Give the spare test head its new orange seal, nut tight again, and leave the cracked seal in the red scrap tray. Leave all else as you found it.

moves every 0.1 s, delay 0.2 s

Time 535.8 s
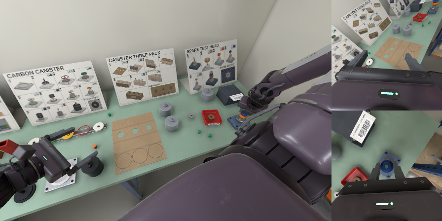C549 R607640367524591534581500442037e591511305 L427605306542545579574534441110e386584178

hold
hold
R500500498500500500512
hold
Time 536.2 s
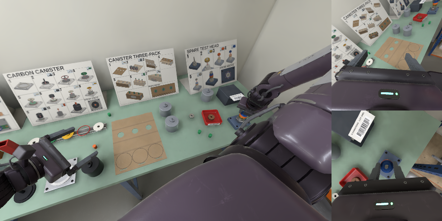C549 R607641367525591535581500442037e592512306 L427605306542545579574534441110e386584178

hold
hold
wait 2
R499495499
R499484499
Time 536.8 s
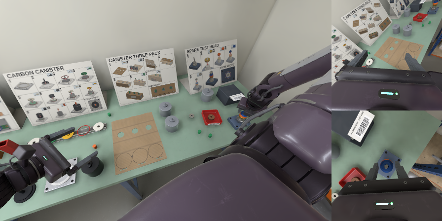C549 R607642366524591534581500442049e592512306 L427605306542545579574534441110e386584178

R496476499499499500500
R485475501497496500500
R470481503495492500500
R458488506493488499500
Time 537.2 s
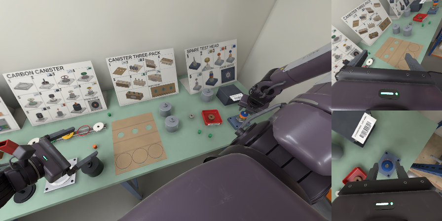C549 R607636367524591534582500442049e590508303 L427604306542545579574534441110e386584178

R449494507491485499500e488499515
R446498508490483500500
R446500507489481500500
R446500506489480501500
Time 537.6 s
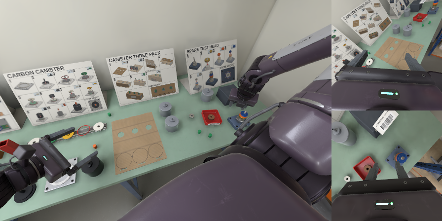C549 R589630370520594528590494458049e586504306 L427605307542545579574534441110e386584178

R447502506489479502500
R447506506490479503500e482513527
R448512506490480503500e477514530
R451520506491481503500e475519532
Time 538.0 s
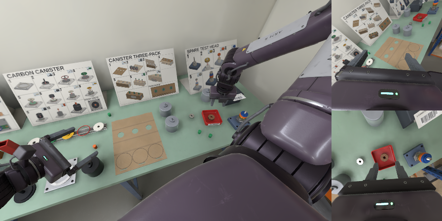C549 R565631373512598517599490489049e581508315 L428605306542545579574534441110e386584178

R457528505493482504500e474522530
R468535503494485504500
R480536501496488503500
R491530499498492503500
